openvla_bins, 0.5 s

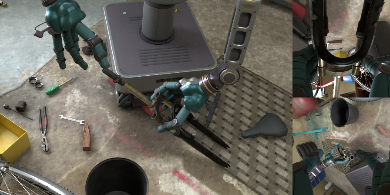R -196 -126 1135, 44 81 39, -62 -4 78, 118, tips 0 -80 233, 37 161 209, 0 66 234, -37 162 209. L 69 71 1389, -71 48 52, 3 75 -66, 112, tips 0 76 232, 37 -60 234, 0 -64 234, -37 -74 234. Camera 1402, 7 -64 -76

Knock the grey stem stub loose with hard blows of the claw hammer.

137 121 119 90 100 122 152 128 129 127 128 130 126 128 133 128 128 129 126 128 128 128 128 128 128 122 128 128 128 128 128 128 128 128 128 128 128 128
